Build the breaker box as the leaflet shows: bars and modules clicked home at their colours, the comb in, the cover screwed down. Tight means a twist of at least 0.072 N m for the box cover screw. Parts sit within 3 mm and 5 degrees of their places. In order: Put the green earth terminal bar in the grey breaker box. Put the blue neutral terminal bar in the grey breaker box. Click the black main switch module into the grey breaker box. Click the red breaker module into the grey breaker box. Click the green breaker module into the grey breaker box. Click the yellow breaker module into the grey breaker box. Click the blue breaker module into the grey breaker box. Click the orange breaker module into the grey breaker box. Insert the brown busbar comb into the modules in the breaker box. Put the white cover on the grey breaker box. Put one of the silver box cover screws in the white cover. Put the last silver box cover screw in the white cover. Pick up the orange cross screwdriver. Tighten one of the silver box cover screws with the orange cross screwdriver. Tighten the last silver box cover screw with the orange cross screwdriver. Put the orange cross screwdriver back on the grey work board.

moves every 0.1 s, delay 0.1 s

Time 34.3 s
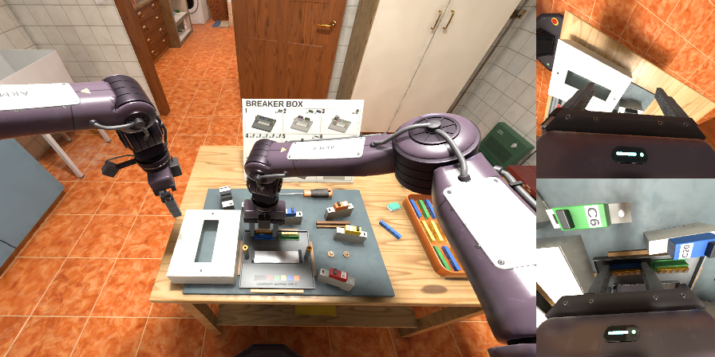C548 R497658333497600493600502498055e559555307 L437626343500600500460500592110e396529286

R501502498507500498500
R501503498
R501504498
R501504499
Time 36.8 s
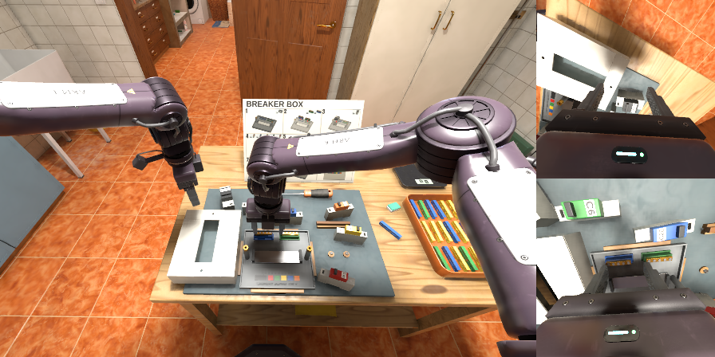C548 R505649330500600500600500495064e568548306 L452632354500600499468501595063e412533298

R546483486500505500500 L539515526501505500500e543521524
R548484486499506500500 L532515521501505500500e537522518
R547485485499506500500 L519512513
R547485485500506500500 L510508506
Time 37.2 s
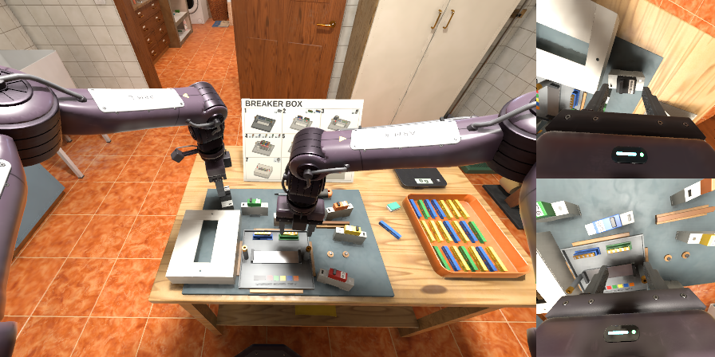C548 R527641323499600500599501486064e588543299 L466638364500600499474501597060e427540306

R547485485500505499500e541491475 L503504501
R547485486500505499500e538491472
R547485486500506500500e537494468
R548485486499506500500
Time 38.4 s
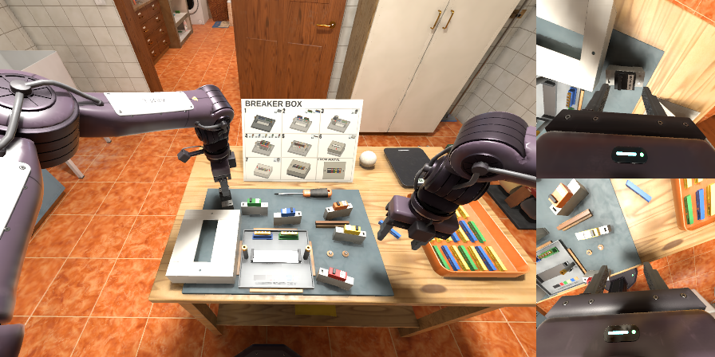C548 R576626310499600500594501467064e625542257 L466639365500600499475500597060e428541307

R499499499
hold
hold
hold
R498499499 L498499498
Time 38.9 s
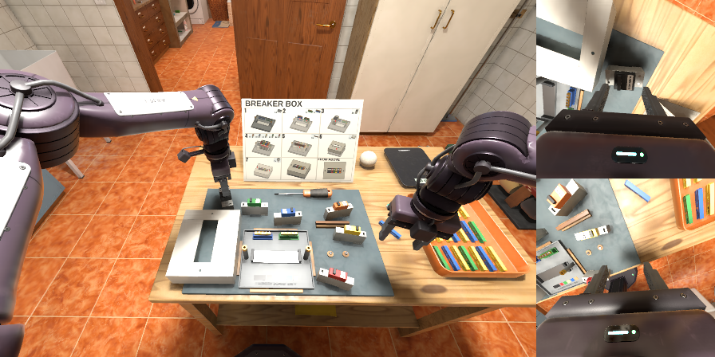C548 R577626310499600500594501467064e625542257 L466639365500600499475500597060e428541307

L497499498
R498498499 L497499499
hold
hold
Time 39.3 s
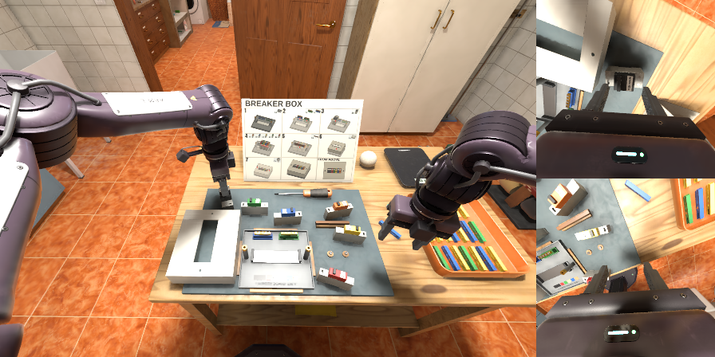C548 R576625310499600500594501467064e625542257 L466639365500600499475500597060e427541307

hold
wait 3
L499503498
L499506498
L499511498
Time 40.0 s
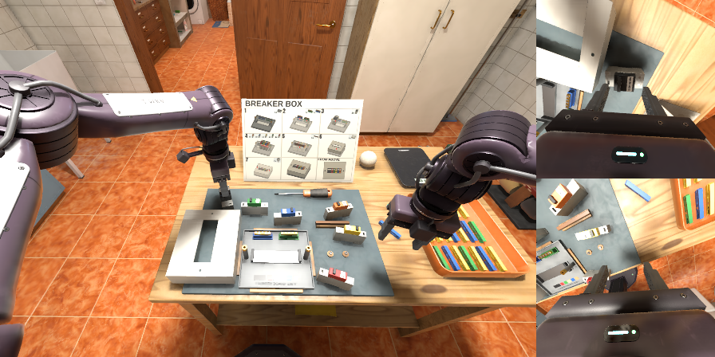C548 R576625310499600500594501467064e625542257 L466641365500600499475500597060e427542307

L499515498501499499500
L498518497
L498517497
L499513498
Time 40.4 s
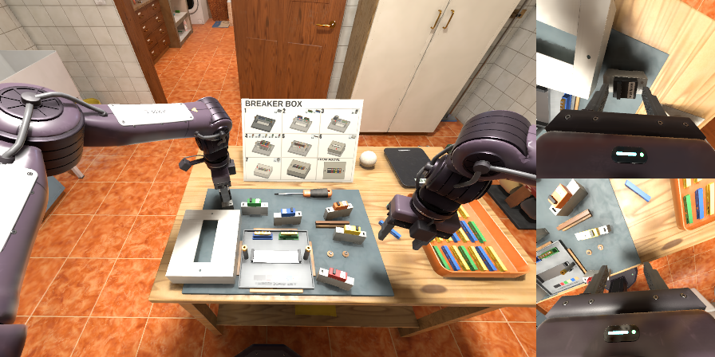C548 R576625310499600500594501467064e625542257 L466649364501600500474500597060e427546307

L499507499
L499503498
hold
L499499498500499500500
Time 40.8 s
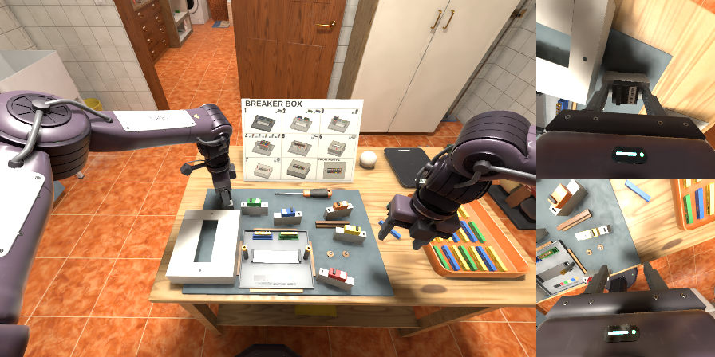C548 R576625310499600500594501467064e625542257 L466650364500600500474500597060e427548308

L499499499500499500460
L499499499500500500460
L499499499500500500460
L499499498500500500460
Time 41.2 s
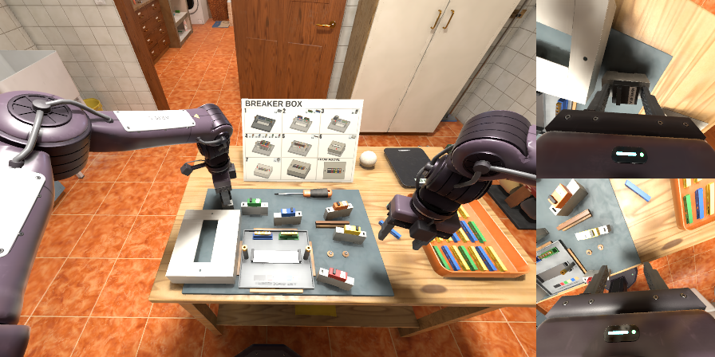C548 R576625310499600500594501467064e625542257 L466650364500600500473500596043e427548308

L499500498500500500460
L499499499500500500490
L499499499500500500490
L499499499500500500490
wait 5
L499494498
L500487497
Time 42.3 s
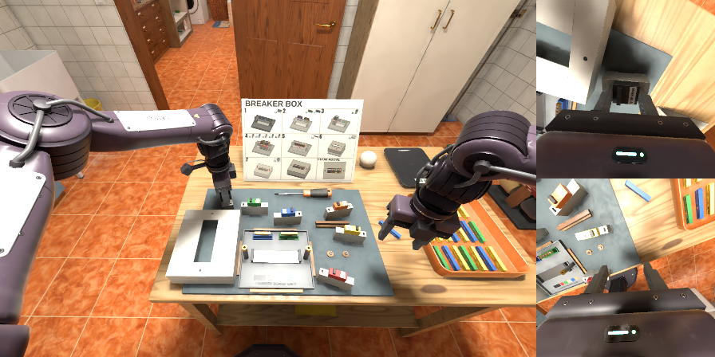C548 R576625310499600500594501467064e625542257 L466649364500600500474500596042e427547307

L502474495501501500500
L504464492e498478496
R499499498 L508460485500502500500
L513465478499504500500
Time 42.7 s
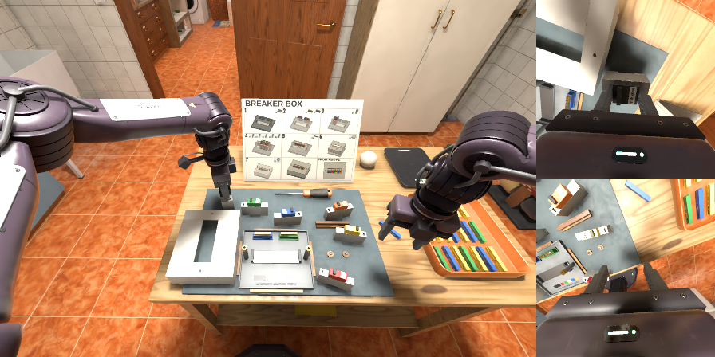C548 R576626310499600500594501467064e625542257 L468636360500600501475499597042e424538305

L518476470499505500500
L523487463500506500500
L526494458500507500500
L527495457500508499500e503494499
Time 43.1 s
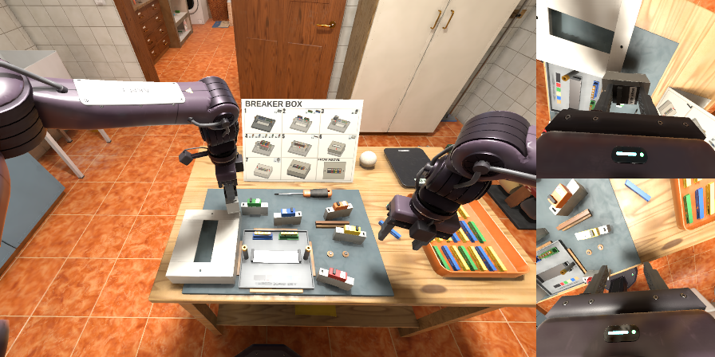C548 R576626310499600500594501467064e625542257 L476629348500600501483499599042e422534303

L528497457499508499500e506494500
L527500457499507500500
L526507460500506500500
L523516463500506500500
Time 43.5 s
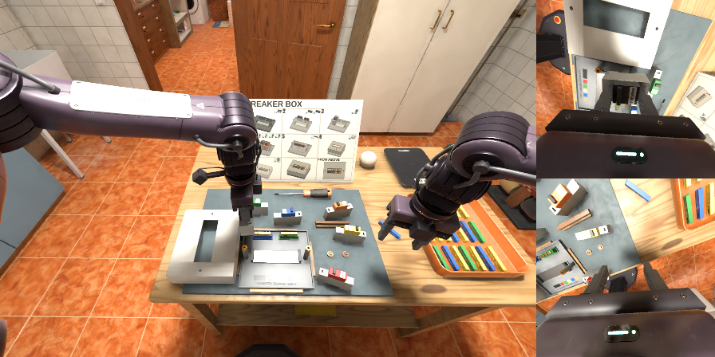C548 R576626310499600500594501467064e625542258 L489629329500600500494500600042e425533304

L518523470499505499500
L514526477500504499500
L507521486
L502513493500501500500
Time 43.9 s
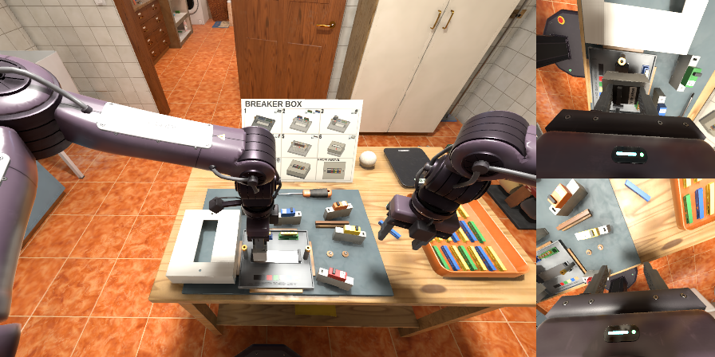C548 R576626310499600500594501467064e625542258 L496640317500600501501499600042e430539307

L500505497
hold
hold
hold
hold
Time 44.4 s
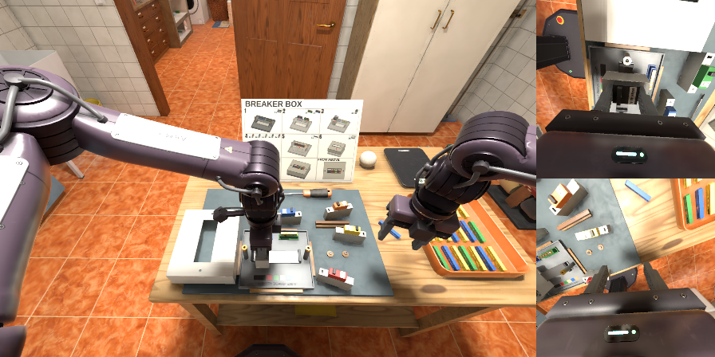C548 R576626310499600500594501467064e625542258 L497642317500600500502500600042e431540307

hold
hold
hold
L499499500
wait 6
L499502499499500500500e503498500
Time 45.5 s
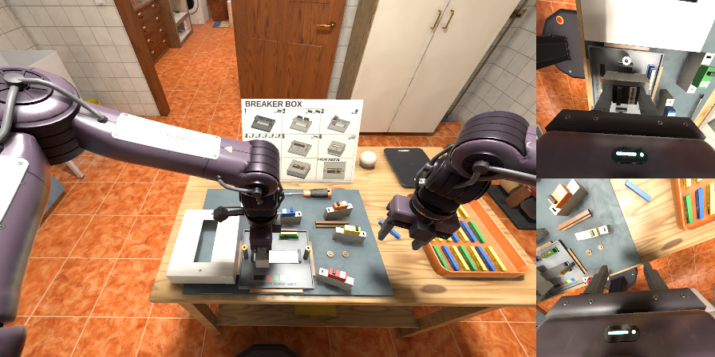C548 R576626310499600500594501467064e625542258 L497642317500600500502500600042e431540307

L498505500498500500500e503502501
L497507501497500500500e501507502
L496509501496500500500e501507502
L496508500497500500500
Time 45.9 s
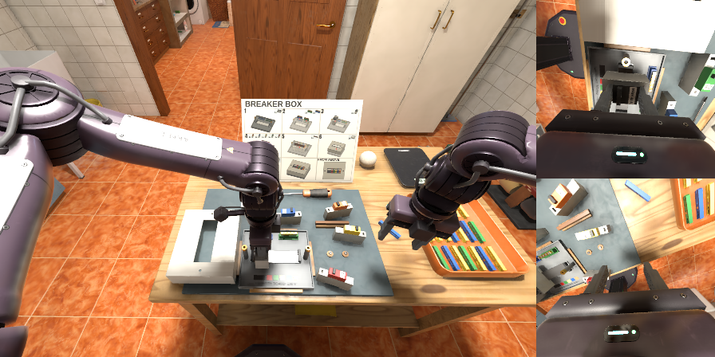C548 R576626310499600500594501467064e625542258 L496646318500600495502505600042e431542308

L497506499497501500500
L497503498
L497501496500500500500
L497500495503500499500
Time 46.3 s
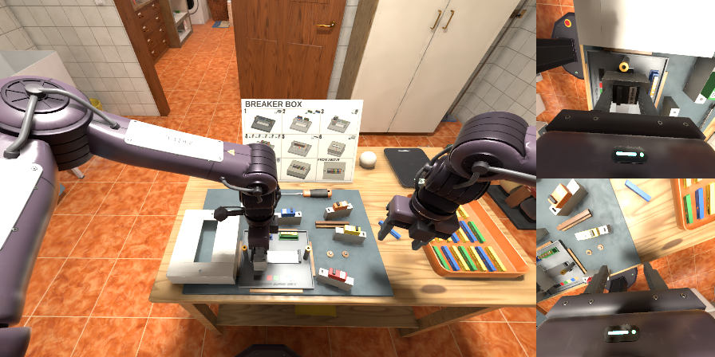C548 R576626310499600500594501467064e625542257 L495648317500600493502507600042e431543308

L498500496505500499500
L499502497504500500500
L499503497503500500500
L500504498
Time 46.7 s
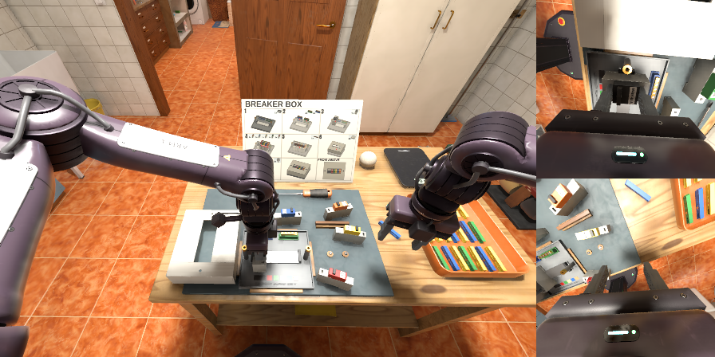C548 R576626310499600500594501467064e625542258 L495649317500600499502501600042e430543308

L499505499500500500500
hold
L499504499
L499501499
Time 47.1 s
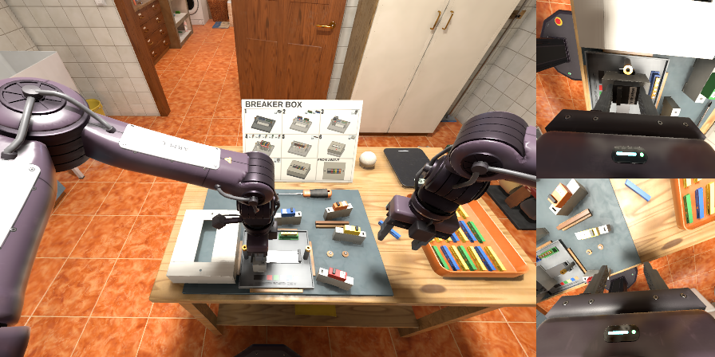C548 R576626310499600500594501467064e625542258 L495649317500600500502500600042e430544308

L499498499
hold
hold
hold
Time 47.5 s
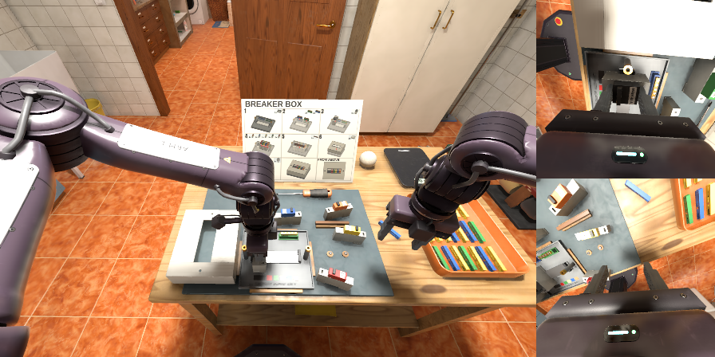C548 R576626310499600500594501467064e625542258 L494649316500600500502500600042e430543308

hold
L499498499500500500514
L499498499500500500512
hold
hold
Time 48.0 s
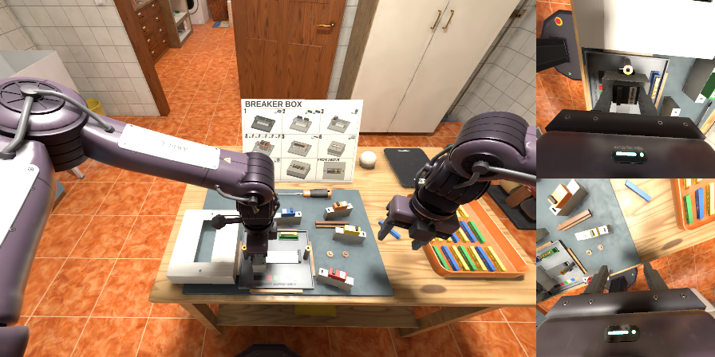C548 R576626310499600500594501467064e625542258 L495649316500600500502500600050e430543308

hold
hold
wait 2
R492502496500500499496 L499493499
R483505493 L498485499
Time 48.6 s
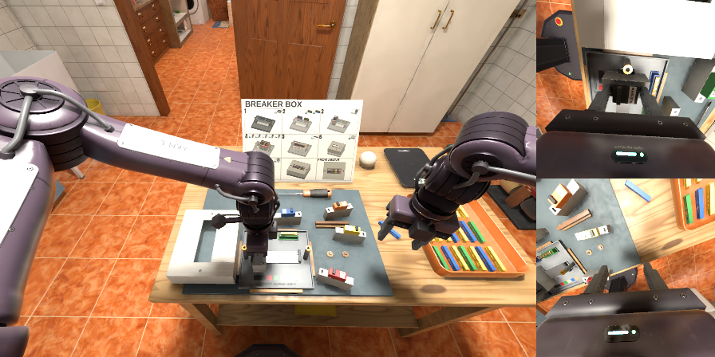C548 R575626310500600500594500467064e624542259 L494648316500600500502500600054e430543308

R470508489 L491478502500502500500
R460511485500500500506 L483474506500505500500e485481492
R454514482 L471476512500509500500e475479488
R453515482 L460482516500513500500
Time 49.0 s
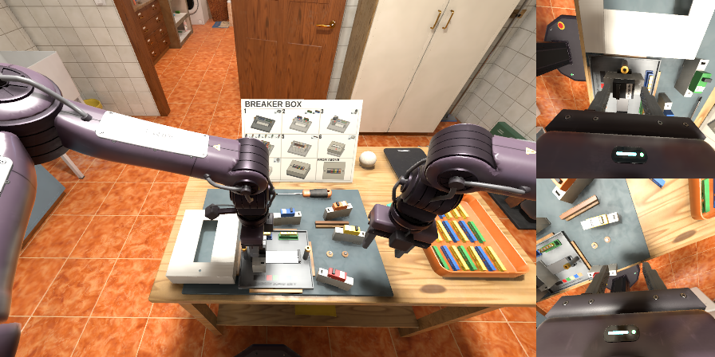C548 R559631304500600499594499467060e619539270 L487637320500600500510500599054e422535304

R457515484501500500500e474496536 L454487519500515500500
R464515486e474499532 L452489519500515500500
R477513490e482502521 L452489520500515500500
R490509494 L453489520500515500500
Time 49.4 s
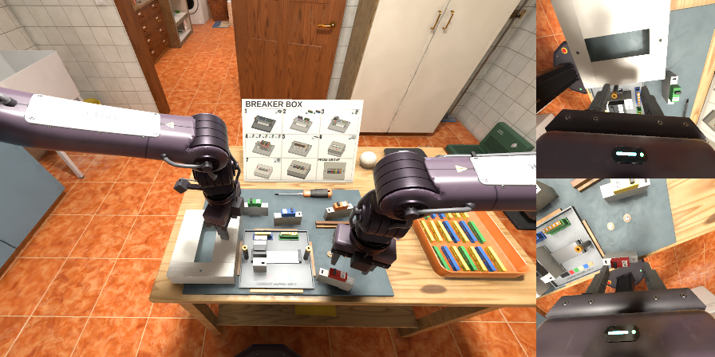C548 R544638298501600500594499467060e609539283 L468632329501600500532500595054e409530296

R497503497 L453489519500516501500
R500500499 L453489519500516501500e479502486
L454490519501515500500
L457491518501514500500
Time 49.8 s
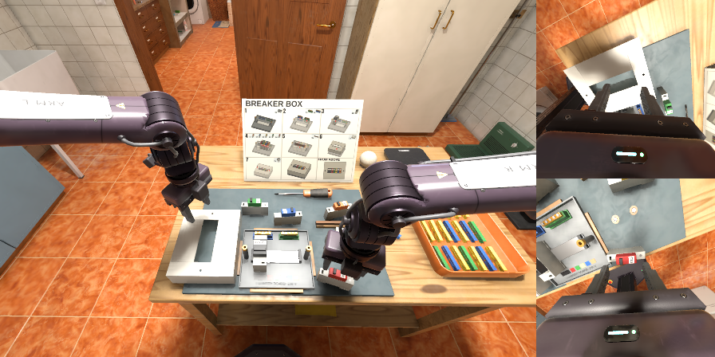C548 R543639298500600500594500467060e608539284 L447628338501600500554500584054e398530289

L467493513500510501500
L480495508500506501500
L491497503
L498498500500501500500
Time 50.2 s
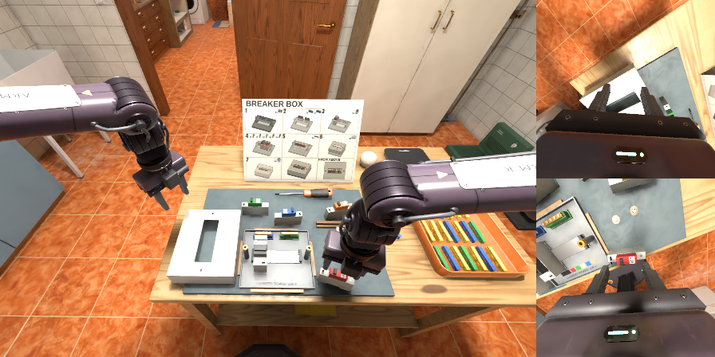C548 R544639298501600500594500467060e609539284 L437626343500600500563500578054e395530286

L500499499500501500500
hold
hold
hold
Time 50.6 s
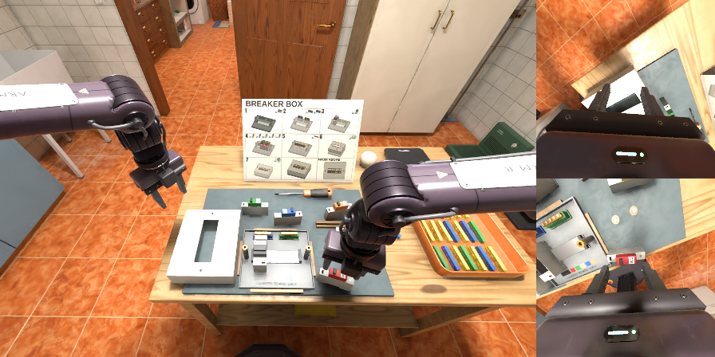C548 R543639298500600500594500467060e609539284 L437625343500600500563500577054e395530286

hold
R501500499 L502499498
hold
R501500499
hold
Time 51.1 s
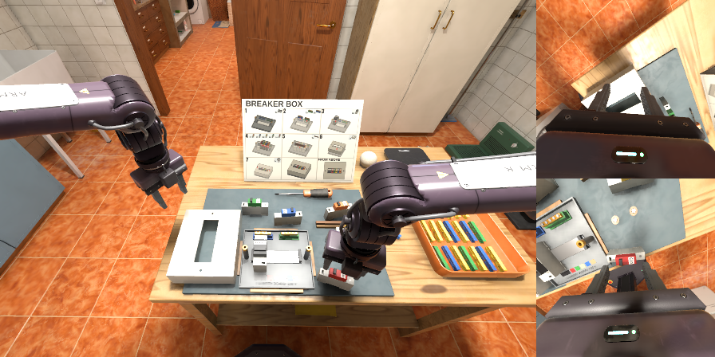C548 R544639298500600500594500467060e609539284 L437625343500600500563500577054e395530286

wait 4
R500502499
R500506499
R501511499
R501515499
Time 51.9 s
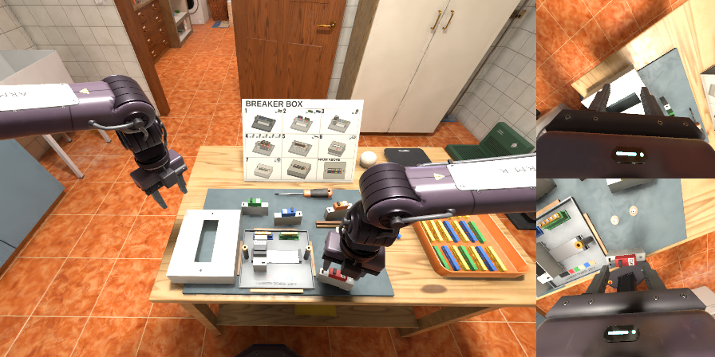C548 R544642298501600500594499467060e608541285 L437625343500600500563500577054e395530286

R500517499500499501500
R501516499
R501512499
R500507500
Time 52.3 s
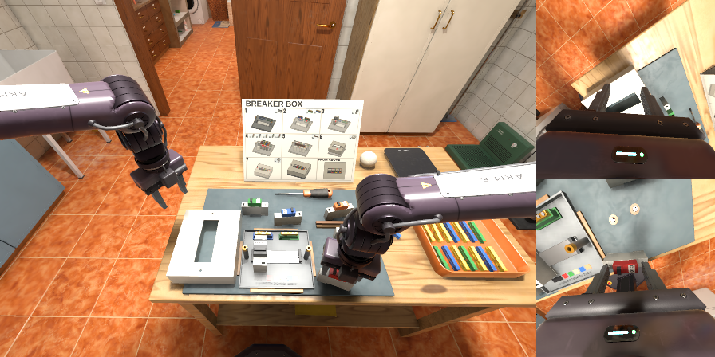C548 R544649298500600500595500468060e608545286 L437625343500600500563500577054e395530286

R500503499
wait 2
R500500499500500500460
R500500499500500500460
R500499499500500500460
hold
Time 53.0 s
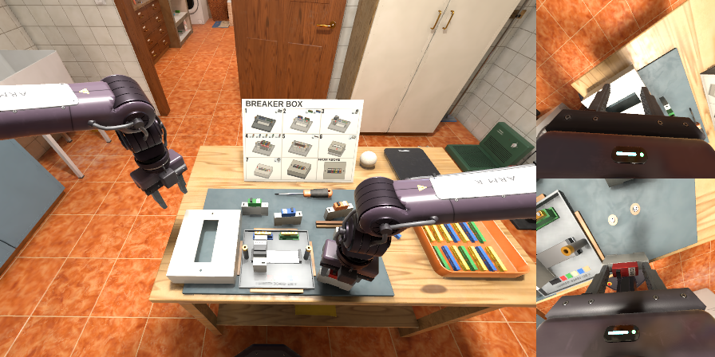C548 R544650298500600500595500468060e608545286 L437625343500600500563500577054e395530286

hold
R500500499500500500460
R500500499500500500490
R500500499500500500490
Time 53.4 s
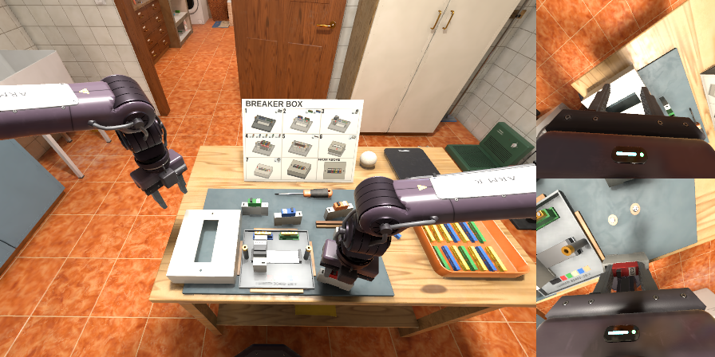C548 R544650298500600500595500468042e608545286 L437625343500600500563500577054e395530286

R500500499500500500490
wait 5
R500495499 L501499499500503500500
R500488499500499500500 L501499499500506500500
R498478500500497500500 L500499499501511500500
R495472502500493500500e498483498 L500499499501515500500
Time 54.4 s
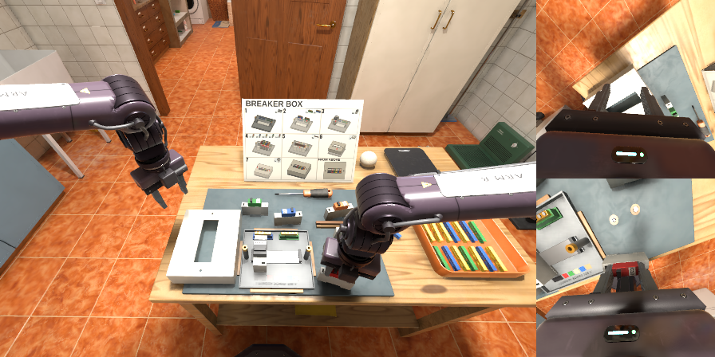C548 R543643299500600500596500471042e608543285 L437625343500600500573500569054e395529286

R488472505500483500500e489480505 L500500498500517500500e502503503
R480475508500474500500 L500500499500518500500
R476478510500468500500 L499500499500518500500
R474480511501465500500 L499499499500518500500
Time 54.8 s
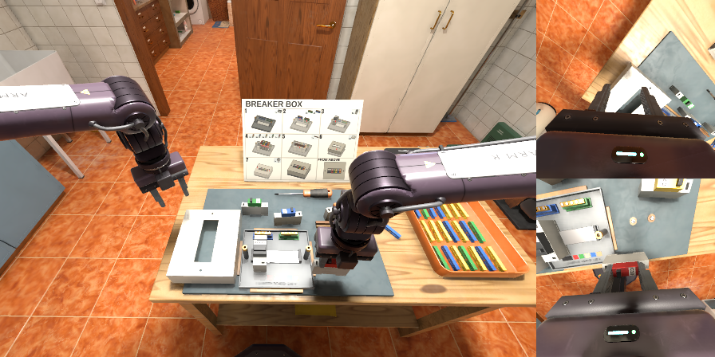C548 R536634302500600499600500506042e602535288 L437626343500600500587500549054e395530286

R473481511501464500500 L501499499500518500500
R474482511500464500500e473484511 L501499499501519500500
R475487511500465500500e473486510 L501499499501519500500
R475493511500465500500e474491510 L500499498500518500500e501504503
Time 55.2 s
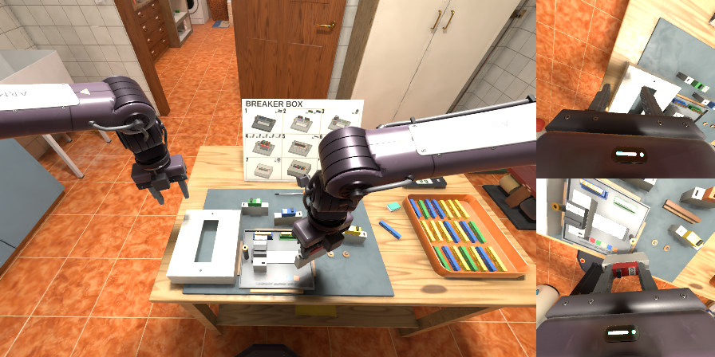C548 R525627308501600500582500557042e591528293 L437626343500600500597500523054e396528286

R475503511500465501500e472497512 L500499499500517500500e499508503
R475511511500465501500 L500500499500516500500
R474517511500465501500 L501499499500512500500
R475520510501465500500 L501499498500508500500
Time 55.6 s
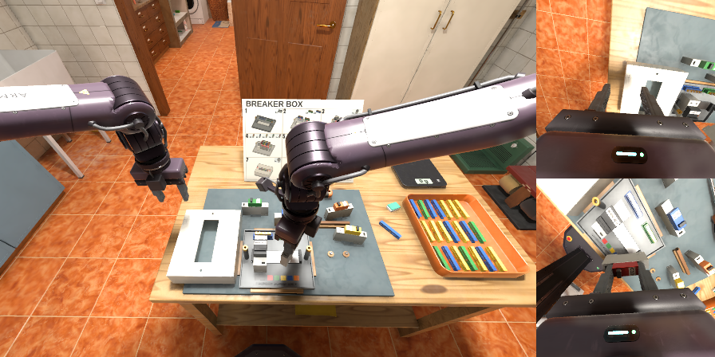C548 R511632314500600499535501594042e578528299 L437626343500600500600500498054e395530286

R478521509501469500500 L501499498
R483521507500475501500
R490516504500485501500
R497511501501493500500
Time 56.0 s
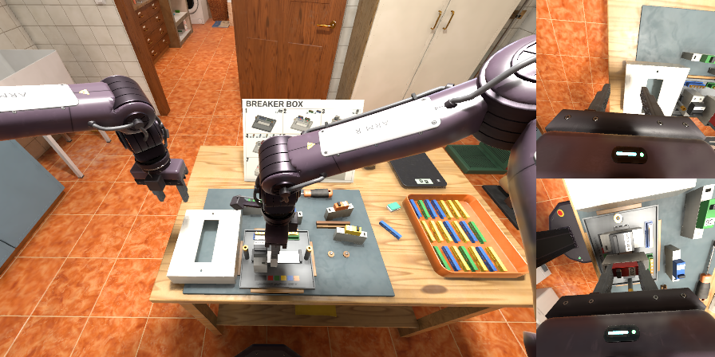C548 R505641317500600500504500600042e568532303 L437626342501600500600499496054e396530286

R500505500
hold
hold
hold
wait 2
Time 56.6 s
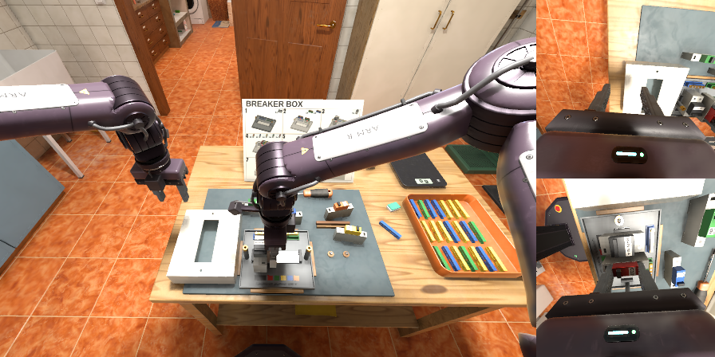C548 R505642317500600500502500600042e567533303 L437626342501600500600499496054e396530286

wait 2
R500502499499500500500
R499506500497500500500
R499508500496500500500
R499509501497499501500
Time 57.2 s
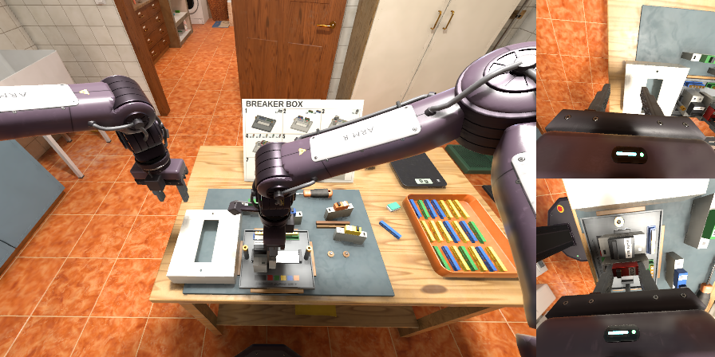C548 R504644317501600496502504600042e565535304 L437626342501600500600499496054e396530286

R499508501497499501500
R499506499497500500500
R498503497
R499502496
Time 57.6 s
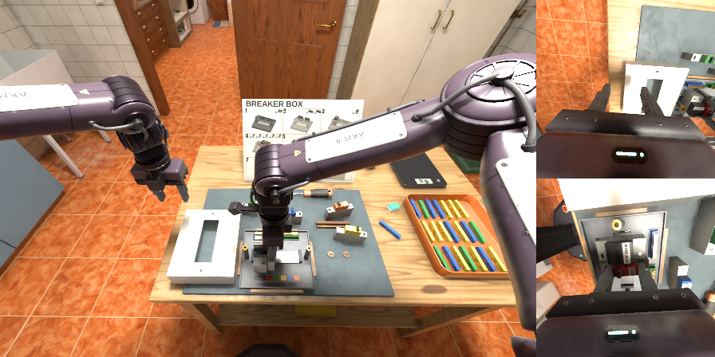C548 R503647317500600493502507600042e564537305 L437626342501600500600499496054e396530286

R500501496503500500500
R500501495504500500500
R500503495504500500500
R500504496503500501500
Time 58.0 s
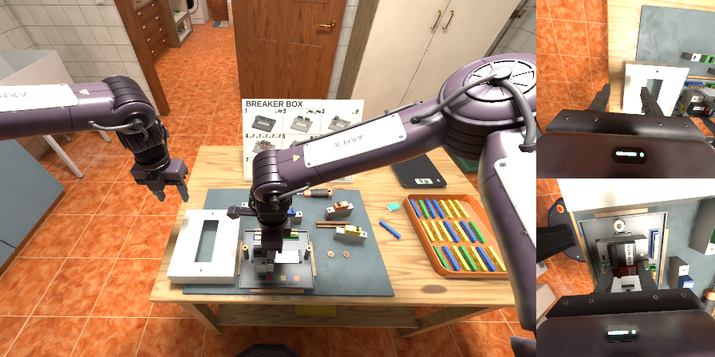C548 R503648316501600499502501600042e563537305 L437626342501600500600499496054e395530286

R500506497
R500507498
hold
hold
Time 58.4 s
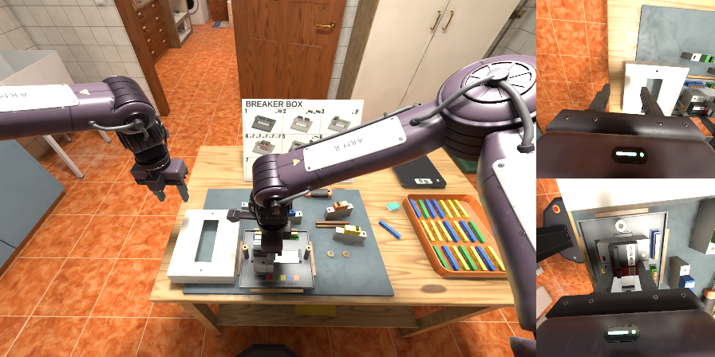C548 R503649316501600500502500600042e563537305 L437626343501600500600499496054e395530286

R500501499
R500498498e498497499
Re498497499
hold
hold
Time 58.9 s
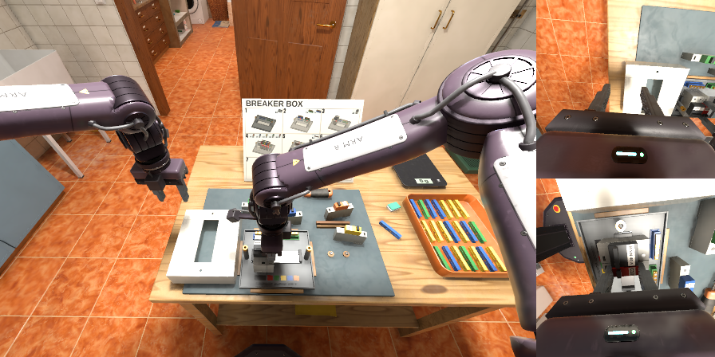C548 R503648316501600500502500600042e563536304 L437625342501600500600499496054e395530286

R500498498500500500514
R500498498500500500512
hold
hold
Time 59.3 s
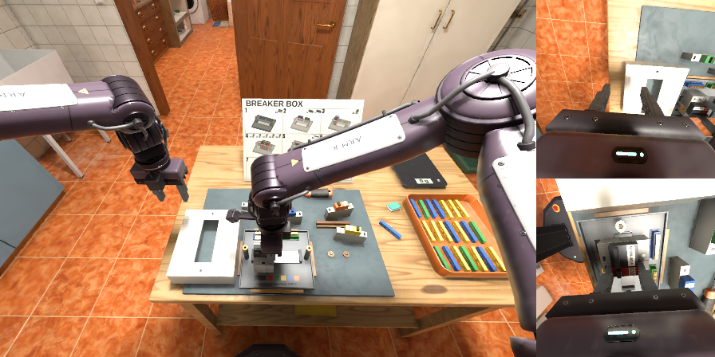C548 R503648316501600500502500600045e562536304 L437625342501600500600499496054e395530286

hold
hold
hold
hold
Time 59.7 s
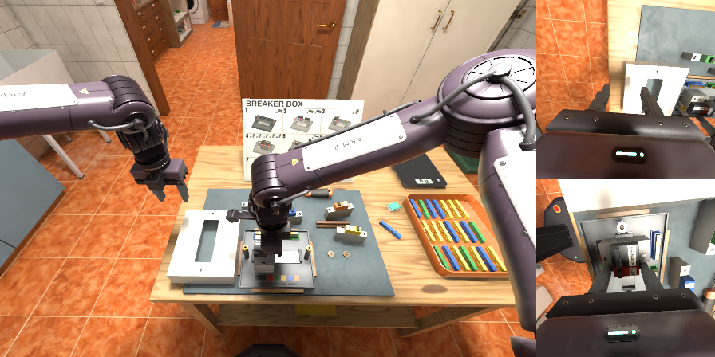C548 R503648316501600500502500600054e563536305 L437625342501600500600499496054e396530286

hold
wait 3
R502499499
hold
hold
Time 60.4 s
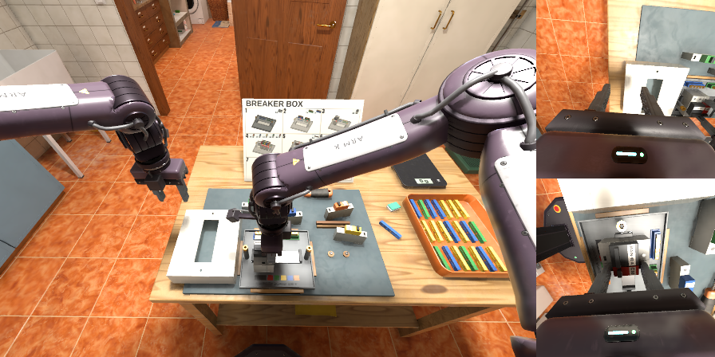C548 R503648316501600500502500600054e563536304 L437625342501600500600499496054e396530286

hold
R501493499 L508500500500500501506
R502486499 L517502503
R508480500500502501500 L529505506
R517476502500505501500 L540507508
